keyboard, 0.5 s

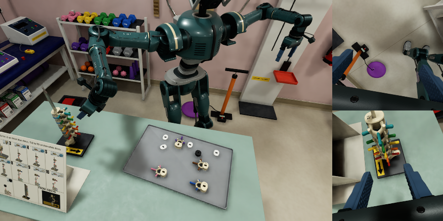R -341 563 556, -65 74 15, 21 -1 98, 53. L 732 527 1015, 0 100 -1, -87 0 -49, 110. Base. Camera 840, 2 70 71, 100 -2 0

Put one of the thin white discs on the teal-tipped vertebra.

R> d127 f106 s9 i2 e4 l7
